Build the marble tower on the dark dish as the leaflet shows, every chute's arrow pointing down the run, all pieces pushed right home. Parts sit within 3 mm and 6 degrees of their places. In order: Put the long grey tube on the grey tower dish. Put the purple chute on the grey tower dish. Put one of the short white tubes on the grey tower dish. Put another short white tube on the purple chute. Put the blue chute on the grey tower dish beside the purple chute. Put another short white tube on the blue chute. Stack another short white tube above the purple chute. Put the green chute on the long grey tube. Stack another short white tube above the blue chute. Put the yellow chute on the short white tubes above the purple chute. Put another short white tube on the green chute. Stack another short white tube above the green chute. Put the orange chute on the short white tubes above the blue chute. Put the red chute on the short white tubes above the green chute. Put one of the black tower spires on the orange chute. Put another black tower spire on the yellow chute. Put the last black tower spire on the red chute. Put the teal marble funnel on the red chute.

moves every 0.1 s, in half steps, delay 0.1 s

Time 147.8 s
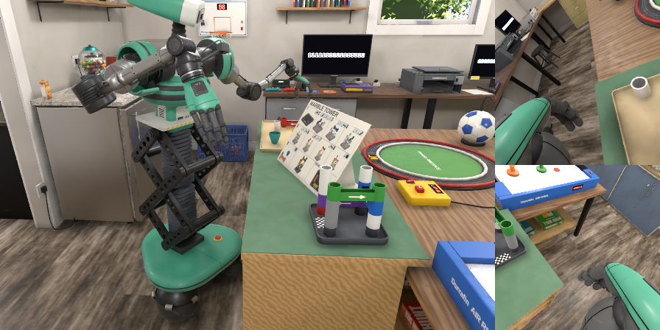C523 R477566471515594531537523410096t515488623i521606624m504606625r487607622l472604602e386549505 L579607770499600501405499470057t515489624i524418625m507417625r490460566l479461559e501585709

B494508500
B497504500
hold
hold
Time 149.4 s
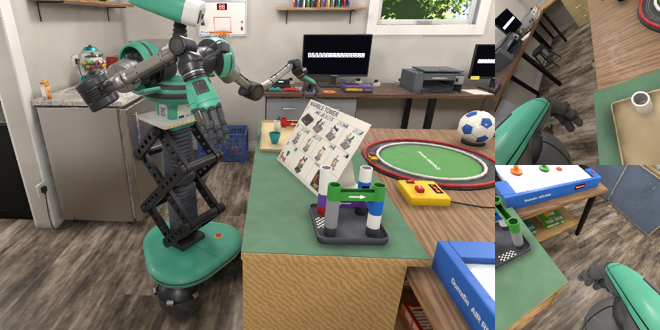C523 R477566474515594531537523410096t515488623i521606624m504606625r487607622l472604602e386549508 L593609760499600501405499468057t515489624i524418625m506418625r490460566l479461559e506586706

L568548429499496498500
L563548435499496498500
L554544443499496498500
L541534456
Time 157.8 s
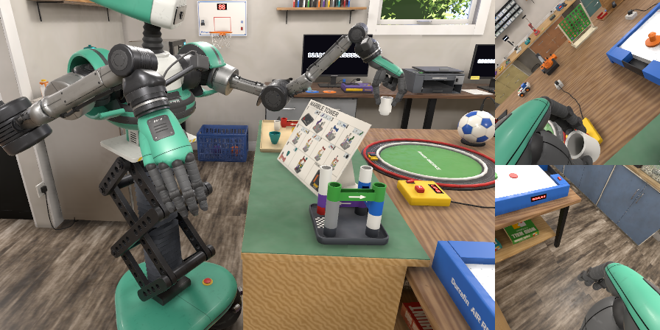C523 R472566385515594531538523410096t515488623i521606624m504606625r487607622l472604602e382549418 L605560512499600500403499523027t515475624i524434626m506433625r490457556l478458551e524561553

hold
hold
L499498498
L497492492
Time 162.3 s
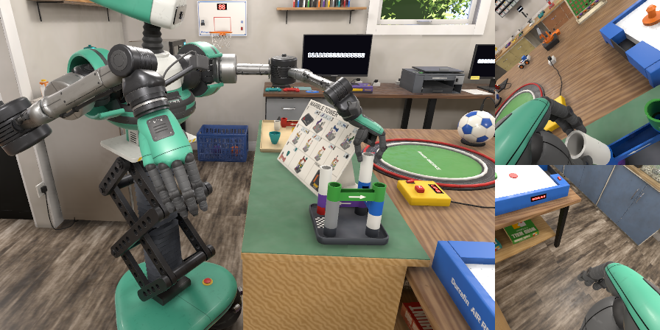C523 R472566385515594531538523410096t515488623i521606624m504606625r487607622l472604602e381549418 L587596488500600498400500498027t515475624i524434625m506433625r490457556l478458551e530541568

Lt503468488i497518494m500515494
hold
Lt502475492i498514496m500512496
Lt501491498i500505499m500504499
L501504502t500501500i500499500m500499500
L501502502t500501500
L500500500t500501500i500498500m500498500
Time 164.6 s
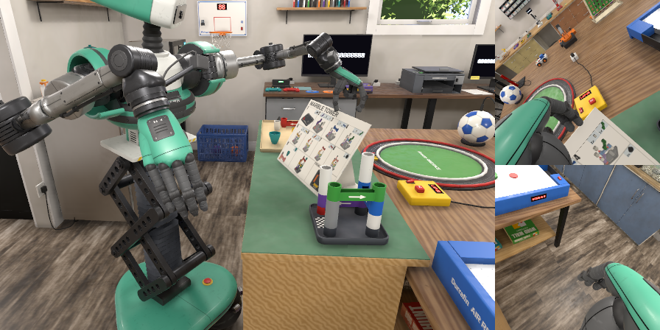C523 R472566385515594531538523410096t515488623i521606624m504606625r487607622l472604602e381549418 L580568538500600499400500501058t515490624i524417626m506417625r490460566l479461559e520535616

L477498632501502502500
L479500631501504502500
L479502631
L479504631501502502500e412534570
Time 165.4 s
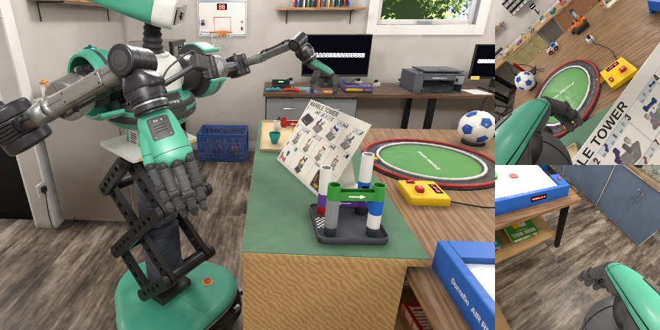C523 R472566385515594531538523410096t515488623i521606624m504606625r487607622l472604602e382550418 L571568596501600500400501505058t515490624i524417626m506417625r490460566l479461559e482549646

L478506630500502500500
L478510630
L480516626501502502500e444524506
L482530617e449524502
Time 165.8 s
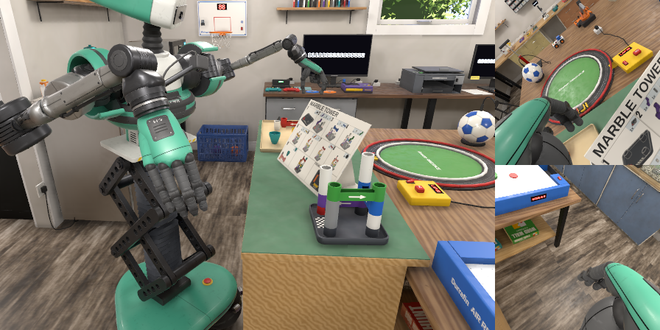C523 R472566385515594531538523410096t515488623i521606624m504606625r487607622l472604602e382550418 L566570625501600500400501507058t515490624i524417626m506417625r490460566l479461559e467554649

L483562602502502499500e451528499
L486588588502502499500e455528496
L486600584e462530494
L486600581500502500500
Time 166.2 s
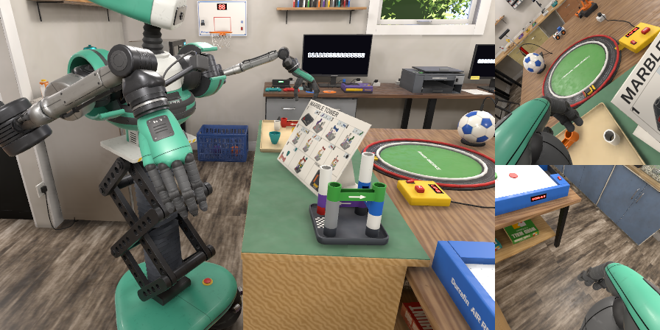C523 R472566385515594531538523410096t515488623i521606624m504606625r487607622l472604602e382550418 L563587646500600501400500508058t515490624i524417626m506417625r490460566l479461559e457560649

L487598578
L487594575
L489584567502502499500e497524492
L491574559e503526491
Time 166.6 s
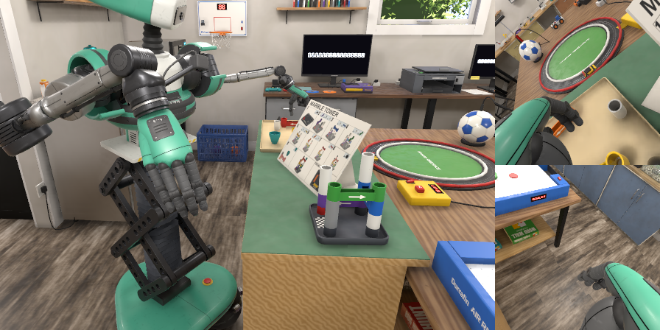C523 R472566385515594531538523410096t515488623i521606624m504606625r487607622l472604602e382550418 L560607663500600501400500509058t515490624i524417626m506417625r490460566l479461559e455565647

L492560546
L494550538
L494544535
L495538532
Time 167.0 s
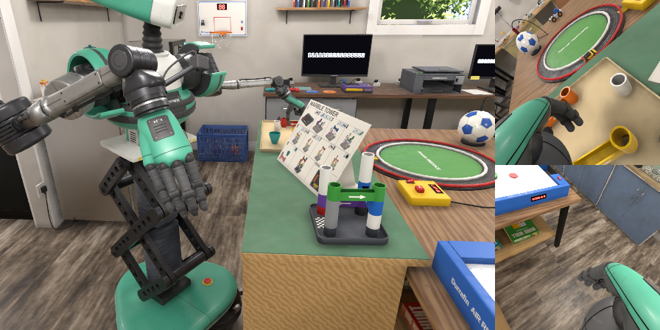C523 R472566385515594531538523410096t515488623i521606624m504606625r487607622l472604602e381549418 L558619672500600501400500509058t515490624i524417626m506417625r490460566l479461559e457569646

L496524519
hold
hold
hold
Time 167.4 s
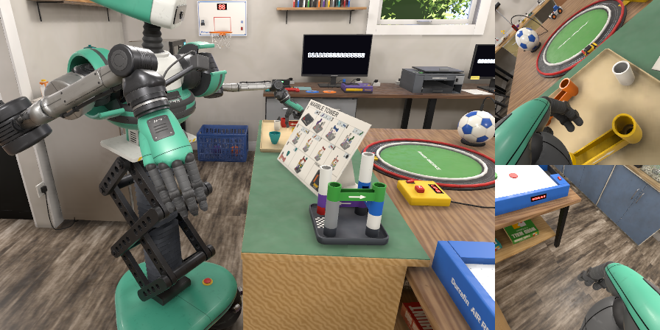C523 R472566385515594531538523410096t515488623i521606624m504606625r487607622l472604602e381549418 L558623675500600502400500509058t515490624i524417626m506417625r490460566l479461559e457569645

hold
hold
L503518501500502500500t500494500i500505500m500505500
L504538499t500488500i500511500m500511500
L504544499t500488500i500512500m500512500
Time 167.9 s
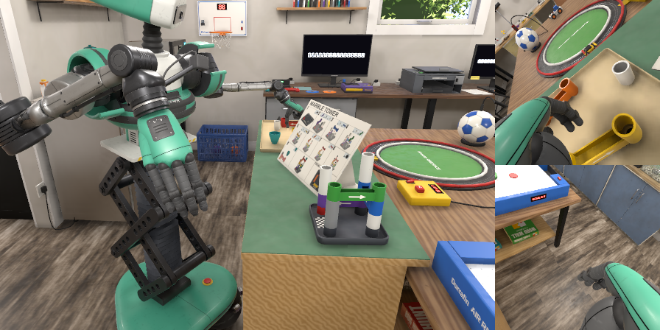C523 R472566385515594531538523410096t515488623i521606624m504606625r487607622l472604602e381549418 L558625675500600502401500510052t515487624i524419626m506420625r490460566l479461559e459571645

L504544499t500489500i500513500m500512500
L502538499t500490500m500511500
L500530500500500500500t500491500i500507500m500505500
L498516501t500500499i499505500m500504500
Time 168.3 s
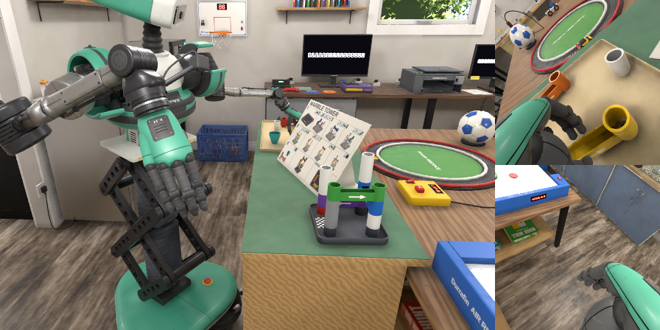C523 R472566385515594531538523410096t515488623i521606624m504606625r487607622l472604602e381549418 L559634675500600502401500510025t515474625i524434626m506434625r490460566l479461559e461573644

Lt501487496i498508497m500506497r500499499l500500499
Lt503473489i497515494m500513494r500500497l501500497
Lt505461482i497519492m499517491
L500500500r500500497
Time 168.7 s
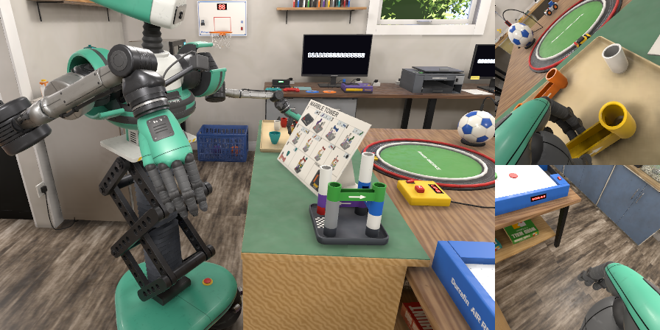C523 R472566385515594531538523410096t515488623i521606624m504606625r487607622l472604602e381549418 L559636675500600502401500510021t515472624i523436625m506436624r490460564l479461558e461574644

Lt505462483i498520493m499518492r500500497l501500497
hold
Lt504464484r500500497
Lt504467485i497518493m499516493r500500497l500500498
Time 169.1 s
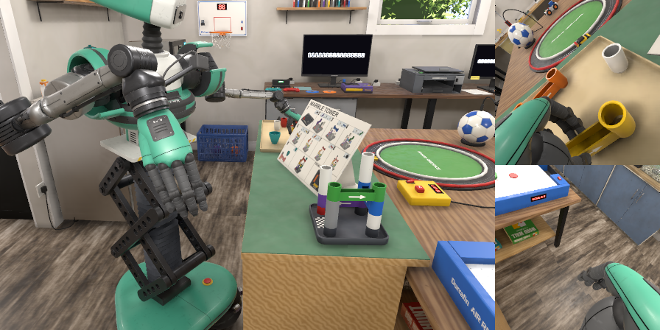C523 R472566385515594531538523410096t515488623i521606624m504606625r487607622l472604602e381549418 L559636675500600502401500510020t515472624i524436625m506436624r490460561l479461554e461574644

L501502497t503470488i497516494m499514494
Lt502472490i498515495m499513495r500499497l500499498
Lt503474490i499514495m500512495
Lt503474491
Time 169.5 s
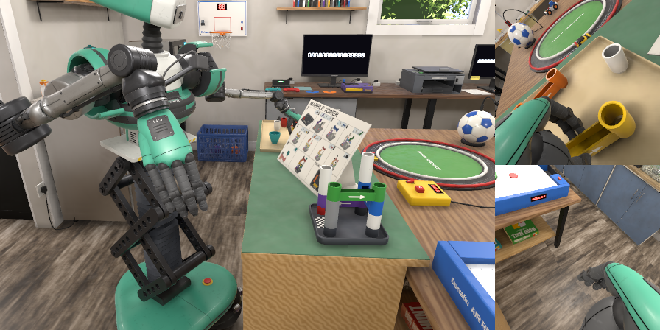C523 R472566385515594531538523410096t515488623i521606624m504606625r487607622l472604602e381549418 L559636675500600502401500510021t515472624i524436625m506436625r490460557l479460552e461574644

Lt502475491i498513496m500511495r500499499l500499499
L500490500
L500470500i498512496m499511496r499499499
L501442494e488486508
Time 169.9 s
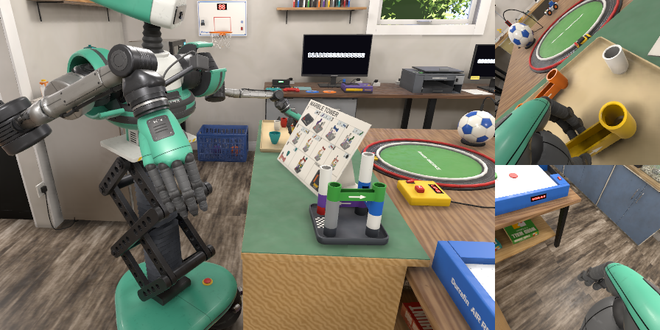C523 R472566385515594531538523410096t515488623i521606624m504606625r487607622l472604602e381549418 L559633675500600502401500510021t515472624i524436625m506436625r490459557l479459551e460572644

L500414481e482476512
L499392469t503476492i498513496m499512495r500498499l500499500e481466515
L499380462e483462514
L500378460e489464512
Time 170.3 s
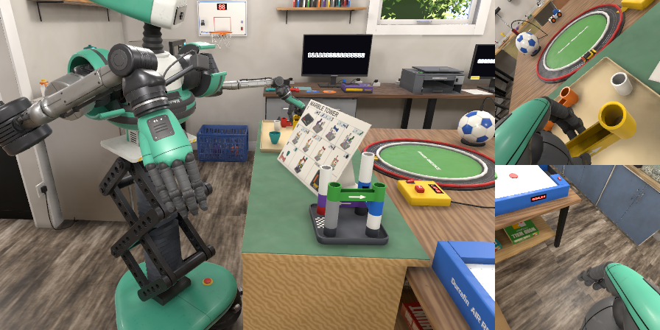C523 R472566385515594531538523410096t515488623i521606624m504606625r487607622l472604602e381549418 L559611668501600502401500510021t515472624i524436625m506436625r490457556l478458551e455566647

L500376457t503477492e498466511
L502376456i498512496m500511495e507468510
L502376456
L501378454t503475492i498513496m500512495
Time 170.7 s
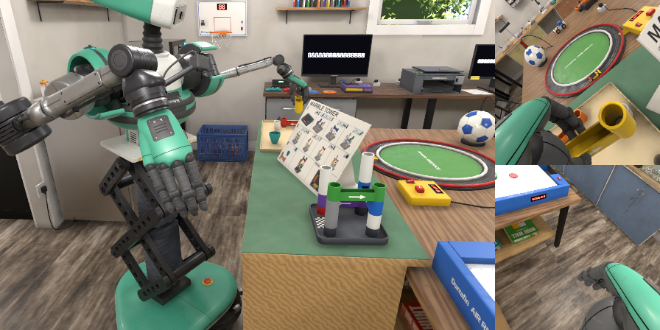C523 R472566385515594531538523410096t515488623i521606624m504606625r487607622l472604602e382550418 L559584659501600502401501510021t515472624i524436625m506436625r490457556l478458551e456559649

L500376452498498501500t503474491
L499398436i498514495e528476506
L502432408
L502462386500500500500t502474491
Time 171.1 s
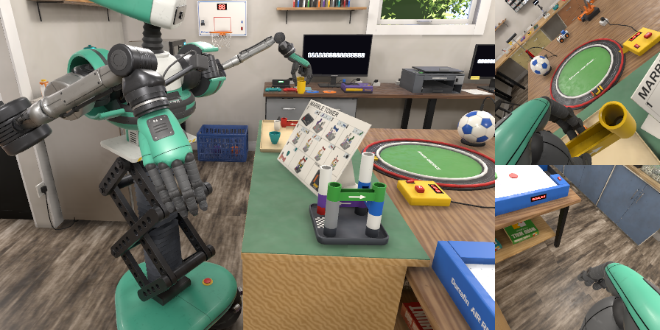C523 R472566385515594531538523410096t515488623i521606624m504606625r487607622l472604602e382549418 L559563643501600501400501509021t515472624i524436625m506436625r490457556l478458551e460553650

L500484376
L498494370498498501500
L498498370e539490498
L500498369e550490496
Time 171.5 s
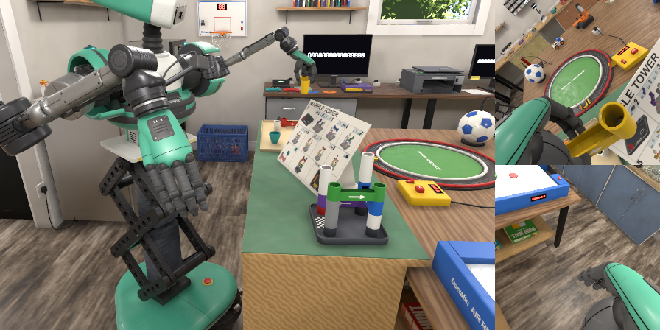C523 R472566385515594531538523410096t515488623i521606624m504606625r487607622l472604602e381549418 L559561615500600501400500508021t515472624i524437625m506436625r490457556l478458551e466550650

L501498370e558480493
L499504371500498500500e569480488
L499506371e578478480
L499512371e583476474
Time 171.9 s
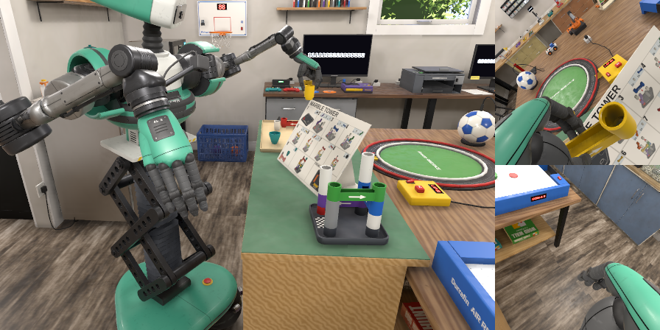C523 R473565385516594531538523410096t515488623i521606624m504606625r487607622l472604602e381549418 L559562586501600500400501508021t515472624i524437625m506436625r490457556l478458551e481545647

L497520372498498501500
L499516371
L499520371
L499520371
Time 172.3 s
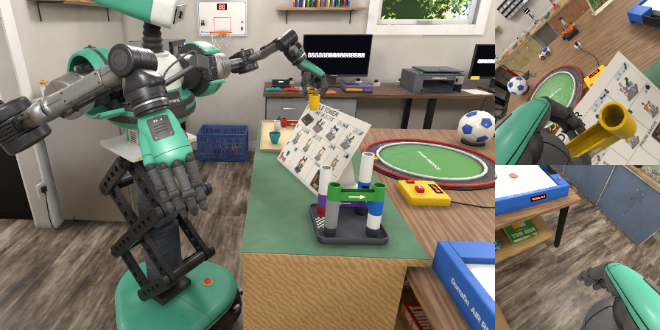C523 R472566385515594531538523410096t515488623i521606624m504606625r487607622l472604602e381549418 L559567558500600500400500507021t515472624i524437625m506436625r490457556l478458551e501540636

L497520372500498500500
L499520374
L499520371499498498500t504475491i498513496
L499520371
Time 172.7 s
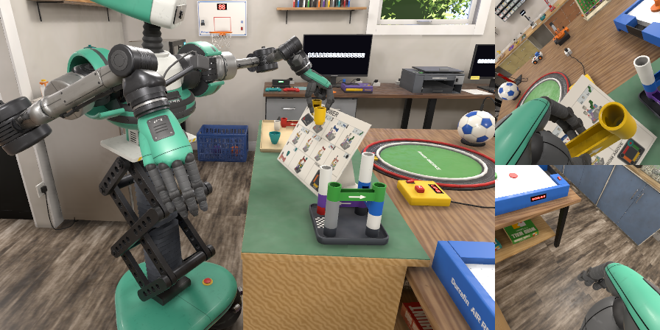C523 R472566385515594531538523410096t515488623i521606624m504606625r487607622l472604602e381549418 L558572529499600500400499506021t515472624i524437625m506436625r490457556l478458551e521538615

L497522372e553494384
L499522374e540490383
L499522374499498498500
L499522374
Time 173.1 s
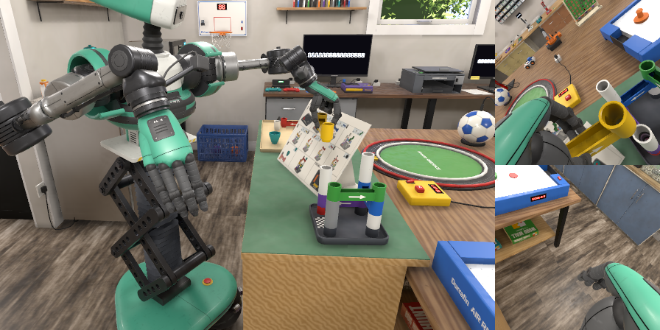C523 R472566385515594531538523410096t515488623i521606624m504606625r487607622l472604602e382549418 L557577501499600500400499505021t516472624i524436625m506436625r490457556l478458551e530537588

L499522379
L499520393
L499516415499498498500
L500510445
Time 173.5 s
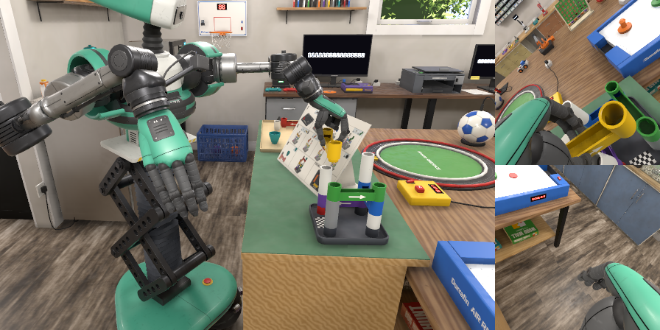C523 R472566385515594531538523410096t515488623i521606624m504606625r487607622l472604602e382549418 L557582478499600500400499504021t516472624i524436625m506436625r490457556l478458551e530539565

L502502477
hold
hold
hold
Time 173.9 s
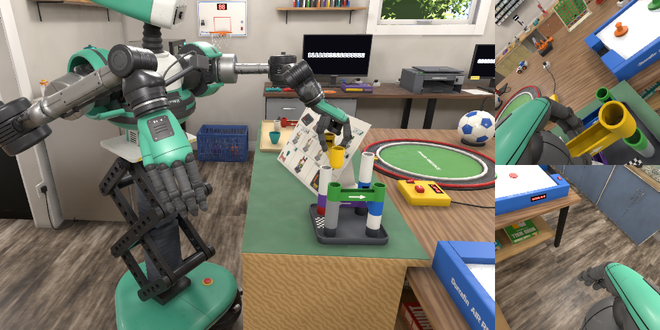C523 R472566385515594531538523410096t515488623i521606624m504606625r487607622l472604602e382549418 L557583475499600499400499503021t516472624i524436625m506436625r490457556l478458551e529539562

Lt502476492i498513496
L501502502
L502520503501500502500e501500504
L503538505503500501500
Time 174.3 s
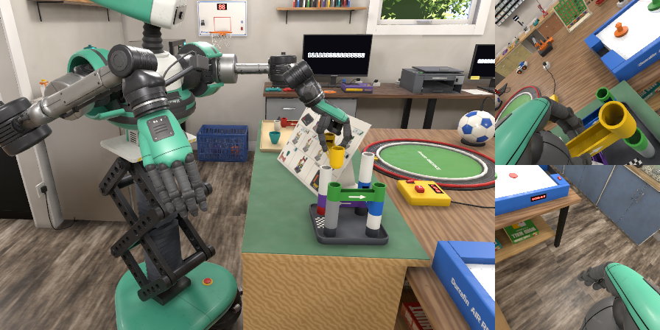C523 R472566385515594531538523410096t515488623i521606624m504606625r487607622l472604602e382549418 L557585475499600500400499504021t515472624i524436626m506436625r490457556l478458551e529539562

L502546503
L501546502503500501500
L501538502
L500530500
